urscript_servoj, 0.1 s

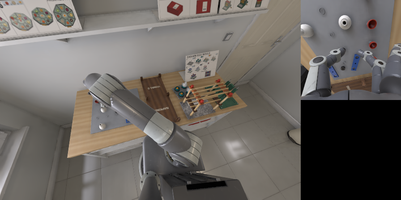R joints -58 58 -16 71 -2 60 32, 525 505 141, 5 -1 -100, 99 -14 5, 33, tips 0 -29 176, 30 121 160, 0 27 178, -30 119 162. Torso joints 908. Base. Head -5 57. Camera 10 151 923, 54 -4 -84, -8 -100 0
servoj([-1.0043, 1.0156, -0.2777, 1.2428, -0.0303, 1.0430, 0.5577])
rq_move(199)
set_thumb([0.000, -0.029, 0.176])
set_index([0.030, 0.121, 0.160])
set_middle([0.000, 0.027, 0.178])
set_ring([-0.030, 0.119, 0.162])
set_torso([0.908])
set_base([0.000, 0.000, 0.0000])
set_head([-0.0810, 0.9974])

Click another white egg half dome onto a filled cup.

servoj([-1.0399, 1.1049, -0.2786, 1.0587, -0.0672, 1.1551, 0.5820])
set_index([0.030, 0.125, 0.156])
set_ring([-0.030, 0.124, 0.156])
set_base([0.000, 0.000, -0.0003])
set_head([-0.0799, 0.9966])
